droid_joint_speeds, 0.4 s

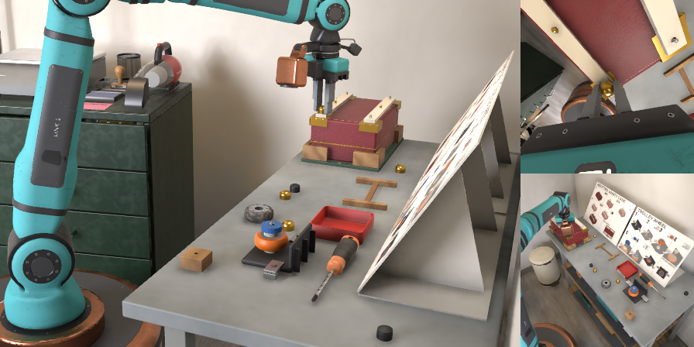R joints -64 8 94 0 78 156, 358 602 932, 0 0 -100, 100 -4 0, 23. Camera 1404 -650 1329, -67 67 -33, 70 71 1

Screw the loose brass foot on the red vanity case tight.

[0.00, 0.00, 0.00, 0.00, 0.01, 0.00, 0.66]
